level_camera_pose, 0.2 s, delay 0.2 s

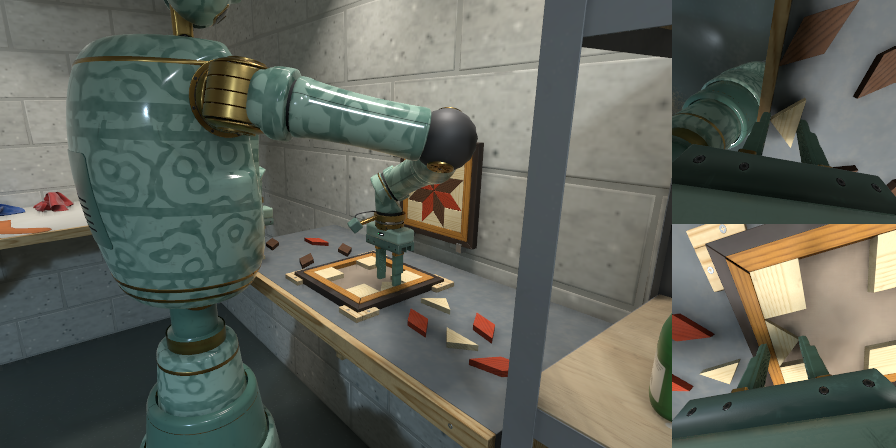R 113 375 900, 0 100 0, -57 0 82, 41. L -242 382 1127, -3 100 -2, 82 3 57, 37. Base. Camera 1275, -1 26 96, 100 2 0
R528594475500600500443500582041 L439595532497600498582503557037 B500500500

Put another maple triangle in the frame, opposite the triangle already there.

R533589462500600500481500598050 L452588527498600498559503581035
